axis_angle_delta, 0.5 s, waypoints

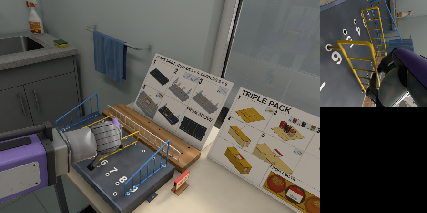R 641 171 939, 64 10 -76, -11 99 4, 0, tips 19 40 104, 20 52 102, 7 33 71, -8 29 64, -17 31 57. Base. Camera 376 -385 1474, 51 68 -53, 82 -56 8

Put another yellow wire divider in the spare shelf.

position: 0.1 0.0 -0.4; rotation: -0.32 0.94 -0.15 0.1; gripper: 0.0; thumb: 0.0 0.4 -0.2; index: 0.1 -0.3 -0.2; middle: 0.0 0.0 0.0; ring: 0.0 0.1 0.0; little: 0.1 0.0 0.0
